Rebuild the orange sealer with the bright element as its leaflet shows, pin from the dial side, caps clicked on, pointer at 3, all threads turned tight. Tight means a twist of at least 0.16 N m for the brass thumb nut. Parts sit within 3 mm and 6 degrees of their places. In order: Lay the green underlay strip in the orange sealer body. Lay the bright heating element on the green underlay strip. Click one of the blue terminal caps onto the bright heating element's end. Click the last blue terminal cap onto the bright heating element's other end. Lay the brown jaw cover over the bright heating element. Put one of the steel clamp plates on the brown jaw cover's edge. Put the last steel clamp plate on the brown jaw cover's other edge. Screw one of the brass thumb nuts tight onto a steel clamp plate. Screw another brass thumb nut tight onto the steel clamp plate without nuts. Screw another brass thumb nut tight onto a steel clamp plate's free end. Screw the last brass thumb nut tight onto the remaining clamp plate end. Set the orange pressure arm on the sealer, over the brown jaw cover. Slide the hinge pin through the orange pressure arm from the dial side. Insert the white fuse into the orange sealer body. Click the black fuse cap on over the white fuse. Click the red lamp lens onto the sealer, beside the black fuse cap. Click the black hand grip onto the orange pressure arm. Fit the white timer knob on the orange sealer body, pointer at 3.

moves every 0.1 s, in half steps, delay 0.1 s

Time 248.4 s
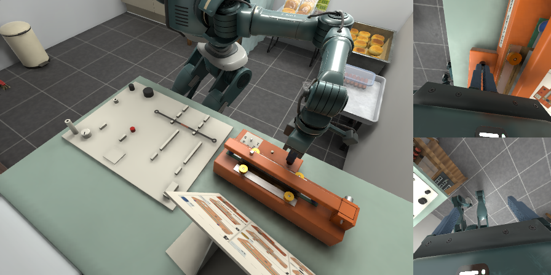C552 R395575486501600500446500584110e401532559 L561625332500600500435500424006e590569402

L507504504
L506504505
L511504505
L509504505
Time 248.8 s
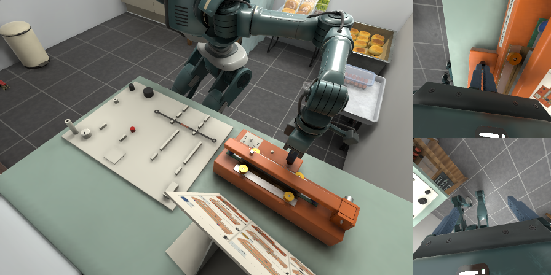C552 R395575486501600500446500584110e401532559 L561625332499600499434499424006e590569402

L507504504
L506504501
L503504499
L501504498
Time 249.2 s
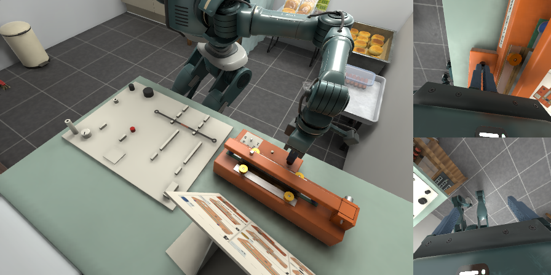C552 R395575486501600500446500584110e401532559 L561625332499600499435499424006e590569402

hold
L499504497
hold
hold
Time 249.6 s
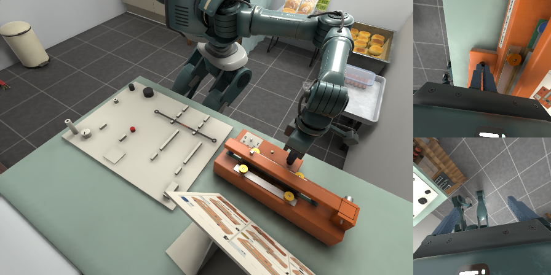C552 R395575486501600500446500584110e401532559 L561625332500600500435500424006e590569402

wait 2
L501502498
hold
L504504497
L505504496
L505504494
L507504495
L508504493
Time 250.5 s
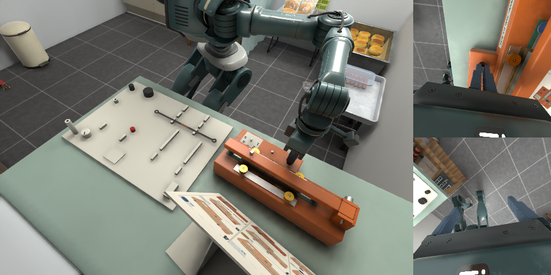C552 R395575486501600500446500584110e401532559 L561625332500600501435500424006e590569401

L508502493
L505500496
L504496497
L500496500
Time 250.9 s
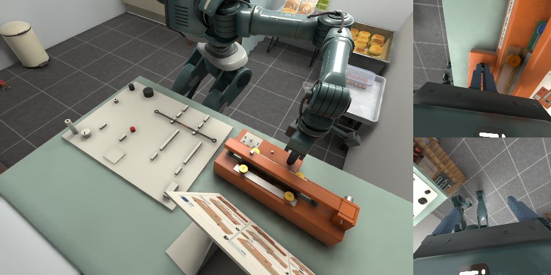C552 R395575486501600500446500584110e401532559 L561625332500600501435500424006e590569401

L500498500
L500502500
L500504500
L500504500
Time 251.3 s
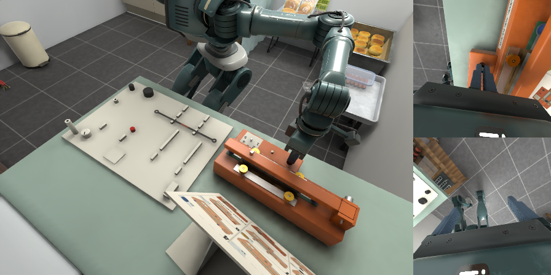C552 R395575486501600500446500584110e401532559 L561625332500600500435500424006e590569401

L500504500
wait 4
L502504501
L501504498
hold
L499504497
L500504496
L499504493
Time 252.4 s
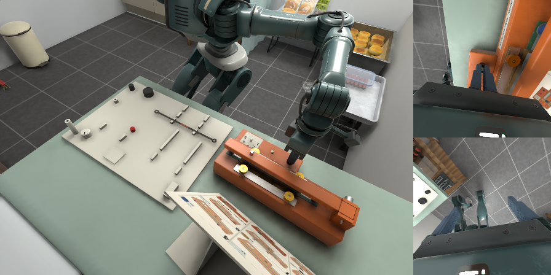C552 R395575486501600500446500584110e401532559 L561625332500600500435500424006e590569401

L498504490
hold
L497504492
L497504496497502501500
L498504499
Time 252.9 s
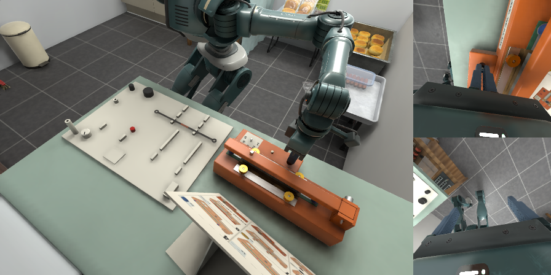C552 R395575486501600500446500584110e401532559 L561625332501600501435501424006e589569401

L499504502
L498502504
L498504504
L500504504
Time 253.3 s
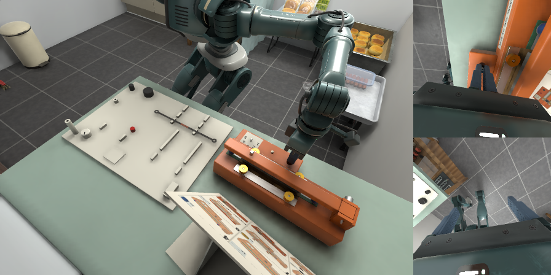C552 R395575486501600500446500584110e401532559 L561625332500600499434500425006e590568402

hold
L500504504503500499500
hold
hold
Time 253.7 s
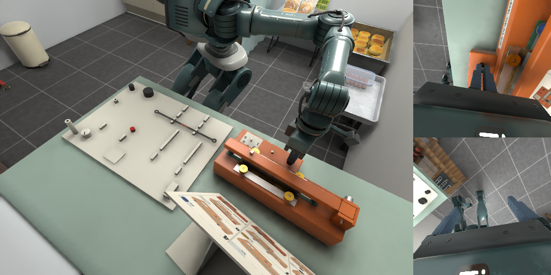C552 R395575486501600500446500584110e401532559 L561625332500600499434500425006e590568402

L500500500500500500510
hold
hold
hold
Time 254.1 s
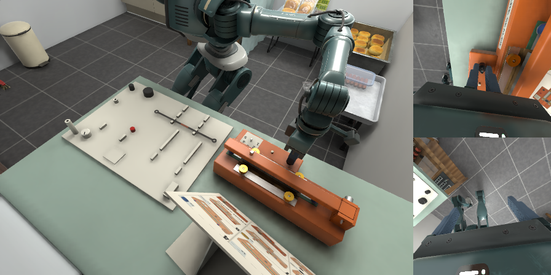C552 R395575486501600500446500584110e401532559 L561625332500600499434499424016e590568402

L500496500
L499486502503500499500
L494474508
L475458519
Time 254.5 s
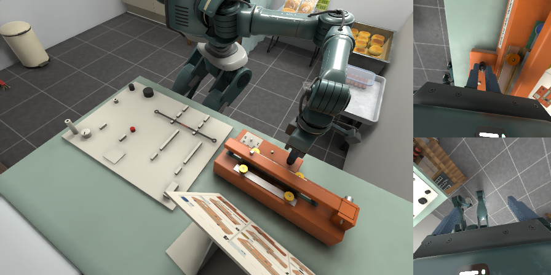C552 R395575486501600500446500584110e401532559 L561623332501600500434501425016e590568402

L452450532499500502516
L430458545
L416472556e500502500
L409484559
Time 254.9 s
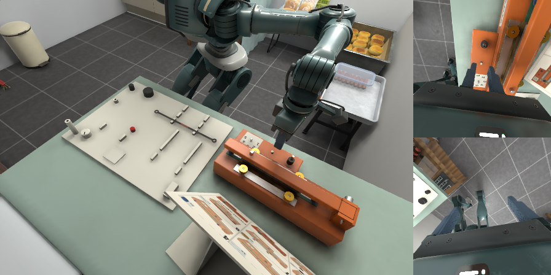C552 R395575486501600500446500584110e401532559 L550614340500600500434500425031e590566403

L409488559
L409494559
L407496560
L407500560e480506460
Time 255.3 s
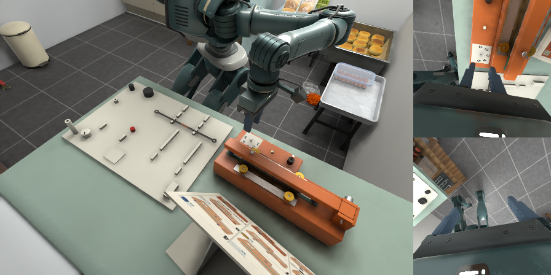C552 R395575486501600500446500584110e401532559 L531612353501600500434500425032e589566401

L408502561e472514450
L406502562
L407500560
L406504562
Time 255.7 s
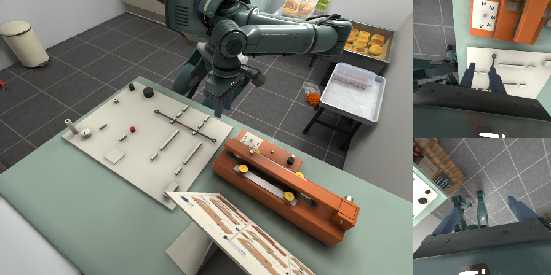C552 R395575486501600500446500584110e401532559 L512612366501600500434501425032e583567391

L407506563504500502500
L408508561
L407508560501500503500
L407508563
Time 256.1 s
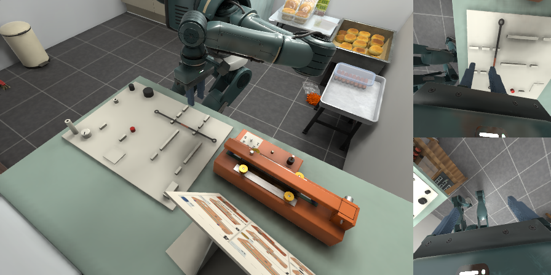C552 R395575486501600500446500584110e401532559 L493613379501600501434502425032e568572374

L407508563
L407510563
L406512562502498501500e362530463
L407514563e365520478
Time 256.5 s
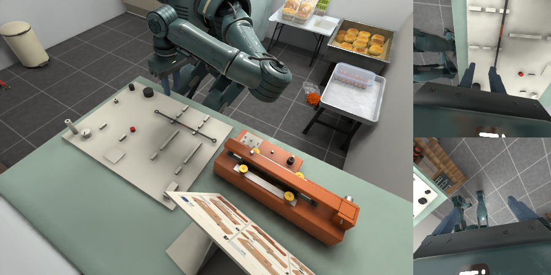C552 R395575486501600500446500584110e401532559 L473615393501600501434501425032e541581360

L410516562e375506490
L409516564e378486501
L408518561e382484512
L408520561
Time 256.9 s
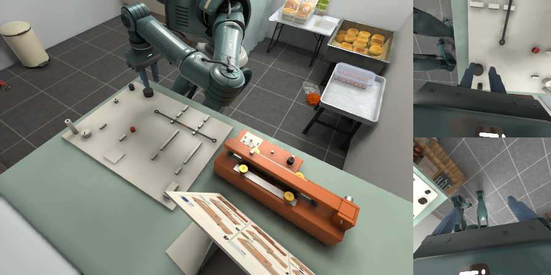C552 R395575486501600500446500584110e401532559 L454618406501600501435502424032e513582358

L414526559
L420528556
L434532545
L456530529
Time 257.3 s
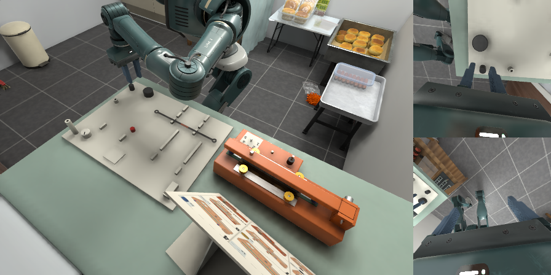C552 R395575486501600500446500584110e401532559 L437624418501600501435501424032e490583364

L480524512
L494514504
hold
hold
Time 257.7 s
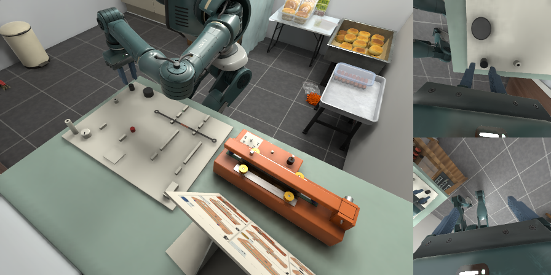C552 R395575486501600500446500584110e401532559 L432628421501600501435501424032e484585367

hold
L500508496
L499516493499500502500
L498524495
L499528497
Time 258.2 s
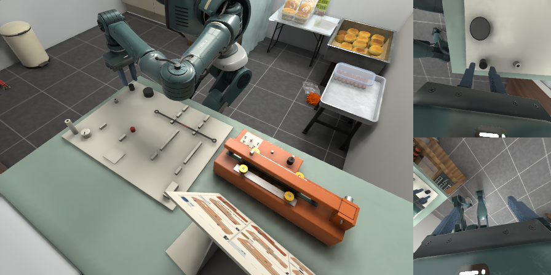C552 R395575486501600500446500584110e401532559 L432629420500600501435501424032e484586366

L499526497
L500520500
L500512500
hold
